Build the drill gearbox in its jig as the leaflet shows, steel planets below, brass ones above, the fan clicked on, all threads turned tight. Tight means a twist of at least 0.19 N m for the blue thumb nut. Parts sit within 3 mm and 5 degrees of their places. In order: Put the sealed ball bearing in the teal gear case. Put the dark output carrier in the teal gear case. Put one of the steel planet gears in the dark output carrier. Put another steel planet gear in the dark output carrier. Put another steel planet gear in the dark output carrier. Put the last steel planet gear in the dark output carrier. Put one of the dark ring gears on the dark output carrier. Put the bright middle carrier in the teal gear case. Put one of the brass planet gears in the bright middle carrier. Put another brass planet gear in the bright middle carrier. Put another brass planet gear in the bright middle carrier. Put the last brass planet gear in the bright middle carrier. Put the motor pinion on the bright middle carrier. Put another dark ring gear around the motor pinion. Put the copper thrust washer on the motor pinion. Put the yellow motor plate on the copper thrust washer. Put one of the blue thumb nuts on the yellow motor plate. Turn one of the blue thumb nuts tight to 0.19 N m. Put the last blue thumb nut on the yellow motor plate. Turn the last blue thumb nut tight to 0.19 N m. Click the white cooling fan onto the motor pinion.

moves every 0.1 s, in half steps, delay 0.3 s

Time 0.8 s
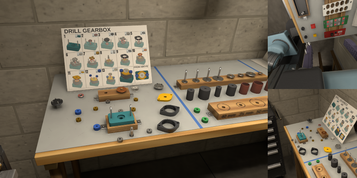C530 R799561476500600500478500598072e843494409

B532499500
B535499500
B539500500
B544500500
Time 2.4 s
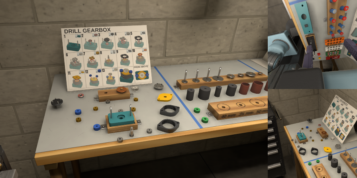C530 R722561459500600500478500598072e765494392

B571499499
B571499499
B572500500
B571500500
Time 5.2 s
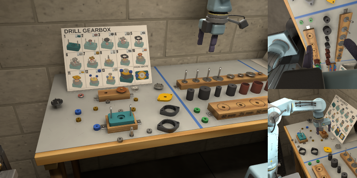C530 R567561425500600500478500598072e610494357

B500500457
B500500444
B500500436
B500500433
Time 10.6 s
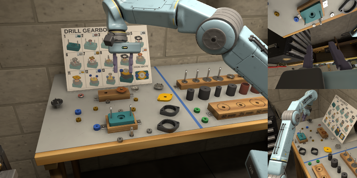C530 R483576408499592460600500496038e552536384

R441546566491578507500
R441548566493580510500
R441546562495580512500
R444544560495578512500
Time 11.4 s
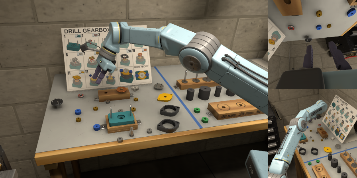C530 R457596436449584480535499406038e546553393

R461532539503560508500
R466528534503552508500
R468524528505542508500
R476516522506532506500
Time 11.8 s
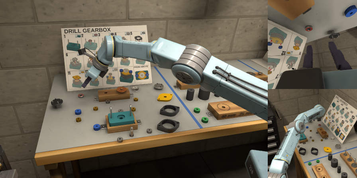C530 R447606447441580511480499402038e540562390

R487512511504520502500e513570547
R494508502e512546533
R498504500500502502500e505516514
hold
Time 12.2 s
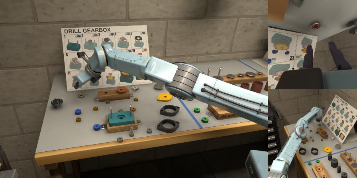C530 R440611454444576532450500414038e538578393

hold
hold
R500498500
hold
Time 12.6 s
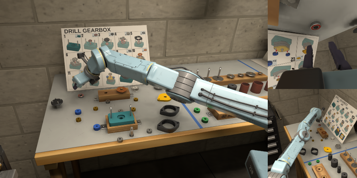C530 R440612454445576535446500416038e539583398

R500504500e496494494
R500510500e488484477
R500518500
R500530500
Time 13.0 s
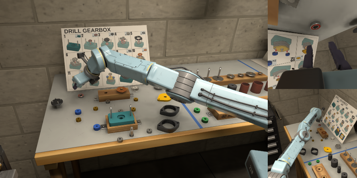C530 R440612454445576535447500415038e539584398

R498538500500500498500
R500542502
R500534502
R500522498
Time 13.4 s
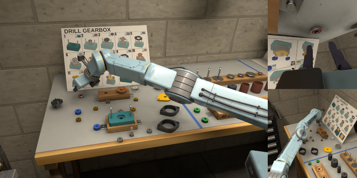C530 R440616454444576535447500415038e537581393

R500514500
R498504498
hold
hold
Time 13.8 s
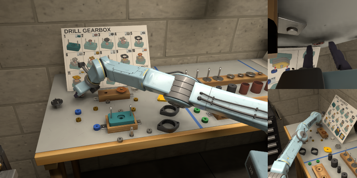C530 R440623454445576535447500415038e537585393

R500500500500500500462
hold
hold
hold
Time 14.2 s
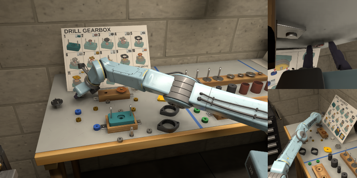C530 R439624454445576535447500415038e537585393

hold
hold
R502488498
R504474496500498500500
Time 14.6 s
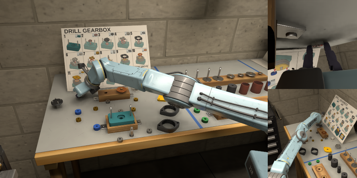C530 R439624454445576535447500415027e537585393

R509462489500494500500e493446461
R515464483500490500500
R520460479500488500500
R526462474500484500500
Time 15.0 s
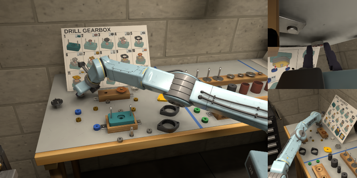C530 R440621453445576534447500415027e536582391

R537462463500476500500
R543462453500472500500
R548464449500470498500
R559466436498462498500
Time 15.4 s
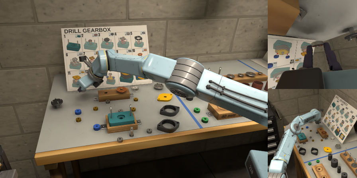C530 R444613449442576529456500410027e536565382

R570466423498452500500
R580470414498446500500
R583480406498444498500
R585494402498442498500
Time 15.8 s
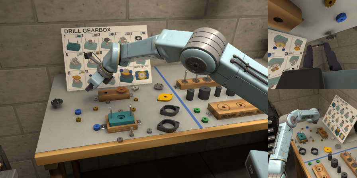C530 R455605437436576514479501402027e544542377

R585508406498442500500
R570530425498454500500
R550548445498466498500
R526548470498482498500
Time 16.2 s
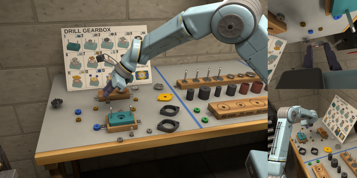C530 R470601419436576491515501401027e560523378

R511538491
R502522500500498500500
hold
R500500502
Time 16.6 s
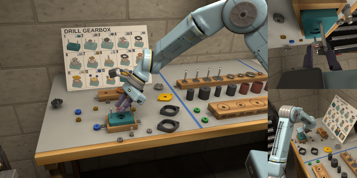C530 R484609403442576470546500411027e565520380

hold
hold
R500504500
R500508500
R500510500
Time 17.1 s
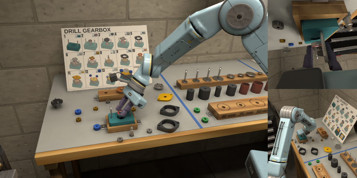C530 R484612403442576470547500411027e564521382

R500508498
R500508498
R500510500
hold
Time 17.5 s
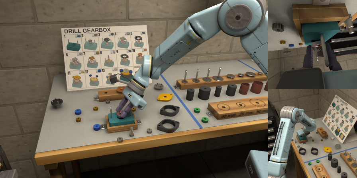C530 R484614403442576470546500411027e564522382

hold
hold
R500500500500500500510
R500500500500500500506
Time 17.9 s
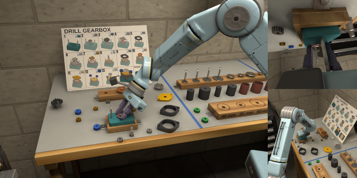C530 R484615403442576470547500411027e563522383

hold
hold
hold
R498500502
R498494502
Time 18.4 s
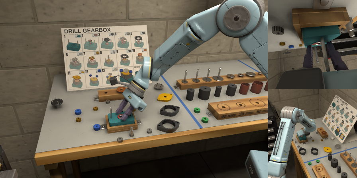C530 R484615403442576470546500411033e563522383

R500484502
R500468500500500500524
R494448502500502500500
R479434511500508502500
R456436525498520506500
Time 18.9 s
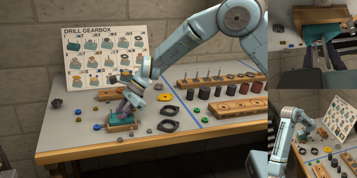C530 R484614403442576470546500411033e563522382

R431452535495530510500
R411474544495538512500
R398494551497542514500
R394510553499546516500
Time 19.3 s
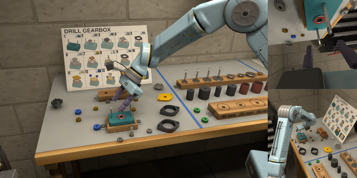C530 R479601406439574474540500408057e565519378

R394522553499546516500
R396528551501546516500
R400534547503544514500
R409534542503540514500
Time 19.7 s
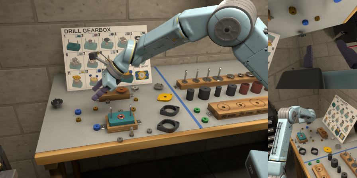C530 R458598416426567493510500400057e555528377

R417534538503536512500
R431528533505530510500
R442524524505524510500
R454520521503520508500
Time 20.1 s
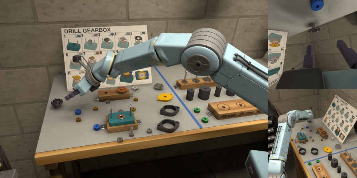C530 R437604427422560518478500402057e540548374

R467518514504514504500
R482512505
R494506502502502502500
hold
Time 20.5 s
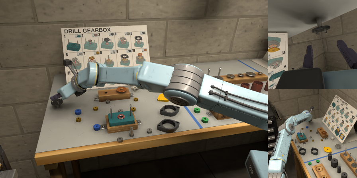C530 R424609433423554534459500409057e531571372

hold
hold
R500506500
R500514500
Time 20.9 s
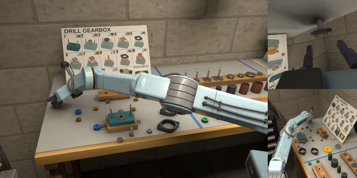C530 R421611433423552537457500410057e530577373

R500524500500498500500
R500530502
R500526502
R500518500
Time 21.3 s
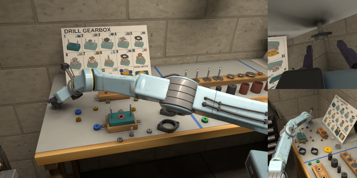C530 R421613433423552537457500410057e530577373

R500508498
R500504498
hold
R500500498500500500460
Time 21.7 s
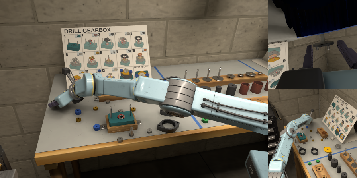C530 R421618434423552537457501410057e530579374

R500500498500500500460
R498500498500500500460
R500500500500500500460
R500500500500500500490
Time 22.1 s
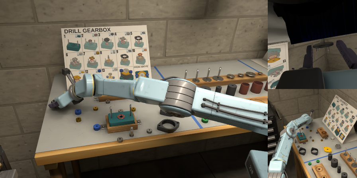C530 R421618433423552537457501410051e530579374

R500500500500500500490
R500500500500500500490
hold
hold
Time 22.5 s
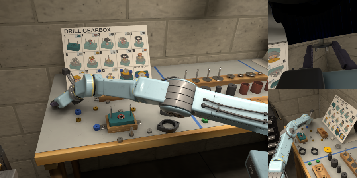C530 R421618433423552537457501410045e530579373

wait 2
R502490500
R504476498500498500500
R516454495498490500500
R533444490498482500500
R543446485500478500500
R543458481500476500500
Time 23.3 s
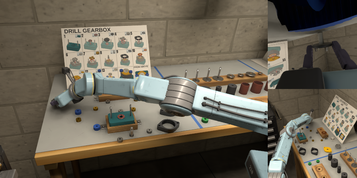C530 R422616433423552536458501409045e530577373

R544462479498474500500
R552462478498470500500
R566460473500464500500e558420532
R579460468500456500500
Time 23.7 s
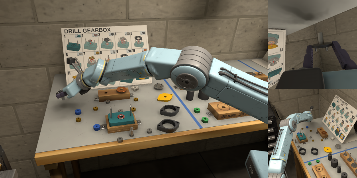C530 R430605430418552524472501404045e538555377

R591462458498448500500
R599468457498444500500
R606480453498442500500
R608492452498440498500
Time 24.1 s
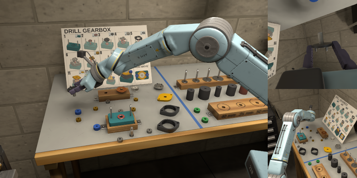C530 R443597423415552501499501400045e551537384

R604512451500442498500
R597532455500446498500
R573552467498460498500
R545562481498474498500
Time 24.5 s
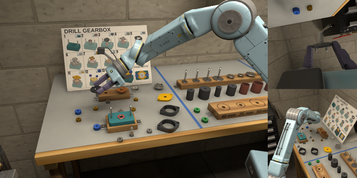C530 R466592412422552465541500409045e564526391

R523554490498486500500
R510536497
R504518500500498498500
hold
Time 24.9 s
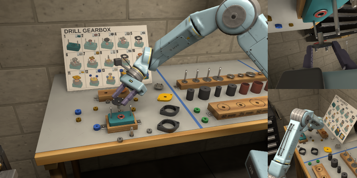C530 R482601404436553444567500425045e568526397

hold
hold
R500502500
R500506500
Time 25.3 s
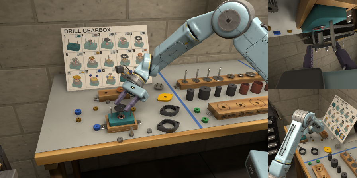C530 R483606404438553442569500427045e567529399

R500510500502500498500
R500510500
R500510500
R500510500
R500510500
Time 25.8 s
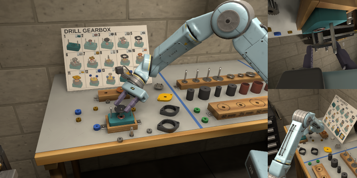C530 R483607404438553442569500427045e567529399

R500510500
R500508500
R502508500
R502508500
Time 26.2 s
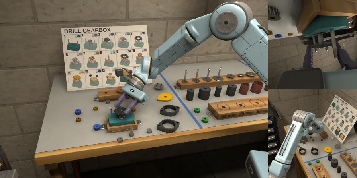C530 R483610404439554442569500427045e566530399

R500512500
R500514500
R500508500
R500508500
